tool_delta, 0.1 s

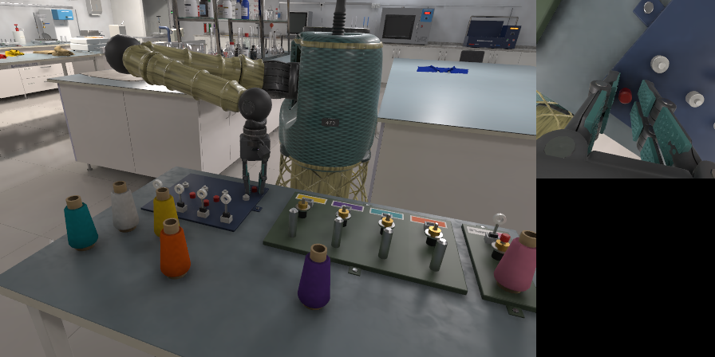R -28 426 857, 0 100 0, -100 0 -8, 26. Camera 455, 1 43 90, 100 -3 0

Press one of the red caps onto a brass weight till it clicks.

R500500500500500500474
